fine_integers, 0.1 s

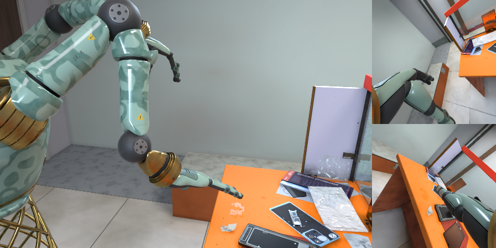R 348 -307 709, 12 -4 -99, 93 -34 13, 25, tips 47 87 62, 22 121 81, 4 129 86. L 423 -55 927, 0 0 -100, -100 0 0, 81, tips 13 10 103, 18 -89 104, 3 -89 105. Camera 36 -700 1070, 55 77 -33, 81 -59 -1
34819,-30710,70851,24857,17422,1071,2507,4667,8734,6245,2241,12144,8062,368,12858,8620,42308,-5493,92668,22206,-22218,-30,8060,1268,1029,10332,1784,-8901,10427,346,-8950,10526

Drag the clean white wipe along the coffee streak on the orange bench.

36112,-31170,72949,24459,17148,1577,2479,4678,8772,6270,2245,12197,8044,358,12851,8633,42301,-5531,92660,22209,-22210,-41,8060,1268,1029,10332,1784,-8901,10427,346,-8949,10526
